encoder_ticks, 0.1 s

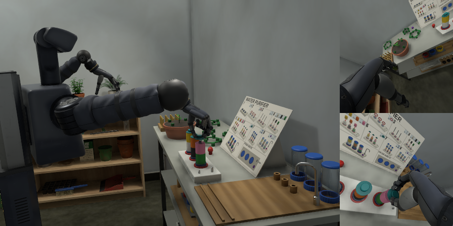R joints 106 47 -103 111 63 -92 100, 556 -244 169, 0 0 -100, 79 -61 0, 21, tips 13 28 124, 24 62 126, 6 67 125, -10 42 56, -22 42 51. L joints 87 89 -47 120 96 -90 23, 404 379 313, 0 0 -100, -98 18 0, 96, tips 15 12 123, 21 -106 124, 4 -106 125, -13 -107 122, -28 -104 102. Torso joints 599. Base. Camera -161 -1180 502, 51 83 -20, 84 -53 -5
3259,2588,881,3308,2770,998,3184,21,13,28,124,24,62,126,6,67,125,-10,42,56,-22,42,51,3036,3060,1508,3419,3140,1028,2311,96,15,12,123,21,-106,124,4,-106,125,-13,-107,122,-28,-104,102,599,0,0,2048

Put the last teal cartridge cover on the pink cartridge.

3258,2589,884,3307,2774,1000,3182,7,16,39,121,23,56,124,6,61,123,-10,42,56,-21,42,51,3036,3061,1508,3419,3140,1029,2310,96,15,12,123,21,-106,124,4,-106,125,-13,-107,122,-28,-104,102,599,0,0,2048
